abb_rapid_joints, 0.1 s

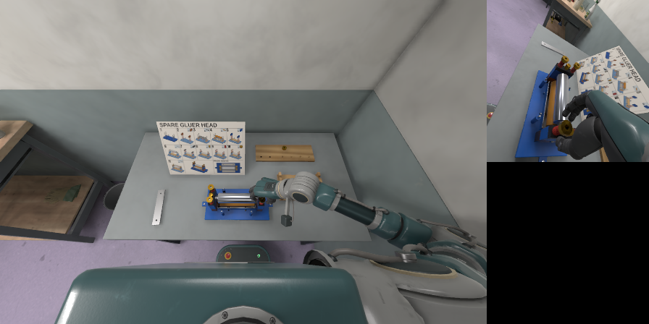R joints 14 57 -54 128 48 -49 -10, 316 -77 164, 0 -1 -100, 38 92 -1, 35, tips 15 22 125, 24 72 125, 6 72 125, -10 40 66, -21 39 60. Torso joints 892. Base. Head 0 60. Camera 119 -5 797, 50 0 -86, 0 -100 0
MoveAbsJ [13.7,57.2,-54.1,128.1,47.5,-48.9,-9.6], vmax, fine, tool0;
g_MoveTo 35.2;
Set_thumb [14.8,21.6,124.6];
Set_index [23.7,72.0,125.3];
Set_middle [6.3,71.5,125.2];
Set_ring [-9.7,40.2,66.2];
Set_little [-21.3,39.1,59.6];
Set_torso [892.0];
Set_base [0.0,0.0,0.0];
Set_head [-0.1,59.6];

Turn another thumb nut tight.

MoveAbsJ [26.6,56.4,-61.8,120.6,74.2,-53.9,-44.8], vmax, fine, tool0;
g_MoveTo 27.3;
Set_thumb [14.8,27.6,124.6];
Set_index [23.7,67.0,125.3];
Set_middle [6.3,66.5,125.2];
Set_ring [-9.8,40.9,65.8];
Set_little [-20.7,38.7,59.6];
Set_base [0.0,-0.1,0.0];
